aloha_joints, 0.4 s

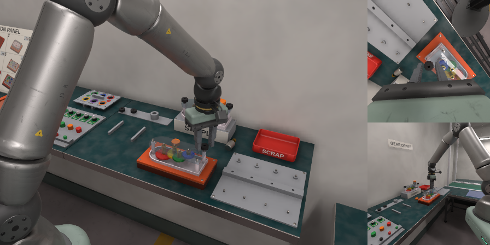R joints 53 28 -4 104 3 48 106, 322 -421 93, 0 0 -100, -27 96 0, 32. Torso joints 517. Base. Camera -342 -247 601, 83 -14 -54, -16 -99 0
[0.930, 0.492, -0.067, 1.808, 0.045, 0.841, 1.854, 0.29, 0.517, 0.000, 0.000, 0.000]

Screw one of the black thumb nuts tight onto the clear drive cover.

[1.097, 0.494, 0.150, 1.808, -0.098, 0.845, 1.054, 0.29, 0.516, 0.000, 0.000, 0.000]
